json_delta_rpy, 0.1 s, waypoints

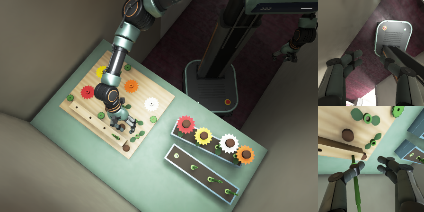R 460 -586 129, 45 21 -86, 6 96 27, 29, tips 0 -24 145, 12 23 146, -12 22 146. L 54 254 -12, 0 3 -100, 1 -100 -3, 39, tips 0 29 145, 12 -28 147, -12 -28 147. Base. Camera 628 -449 1168, -25 1 -97, 2 100 1

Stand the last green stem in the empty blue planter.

{"right": {"position": {"x": 1.4, "y": -21.8, "z": -1.3}, "rotation": {"roll": -0.4, "pitch": -0.3, "yaw": -3.1}, "thumb": {"thumb_x": 0.0, "thumb_y": -0.1, "thumb_z": 0.0}, "index": {"index_x": 0.0, "index_y": 1.1, "index_z": 0.6}, "middle": {"middle_x": 0.0, "middle_y": -0.8, "middle_z": 0.0}}, "left": {"position": {"x": 0.1, "y": 0.4, "z": -0.1}, "rotation": {"roll": -0.1, "pitch": -0.4, "yaw": 0.0}, "thumb": {"thumb_x": 0.0, "thumb_y": 0.6, "thumb_z": 0.7}, "index": {"index_x": 0.0, "index_y": -0.2, "index_z": 0.3}, "middle": {"middle_x": 0.0, "middle_y": -0.2, "middle_z": 0.3}}, "base": {"forward": 0.9, "left": -0.3, "turn_left": 0.0}}
